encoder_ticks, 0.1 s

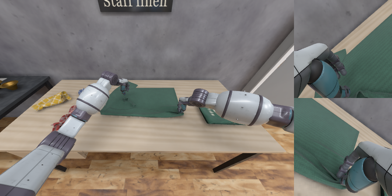R joints 90 60 -88 111 -136 61 -117, 690 -268 850, -9 0 -100, 100 0 -9, 0, tips 21 57 150, 33 67 155, 5 67 153. L joints 64 27 -31 85 34 -69 11, 885 194 891, 7 -2 -100, -96 26 -7, 30, tips 21 -33 154, 30 -83 155, 6 -83 154. Torso joints 482. Base. Head 0 43. Camera 197 0 1451, 73 0 -68, 0 -100 0
3071,2735,1048,3316,497,2736,722,0,21,57,150,33,67,155,5,67,153,2779,2354,1698,3010,2439,1261,2173,30,21,-33,154,30,-83,155,6,-83,154,482,0,0,2048,2048,2537

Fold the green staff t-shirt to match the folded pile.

3074,2716,1046,3281,528,2736,697,0,26,86,135,28,42,143,7,55,148,2779,2354,1698,3010,2440,1261,2173,30,22,-32,154,30,-83,155,6,-83,155,482,0,0,2048,2048,2536
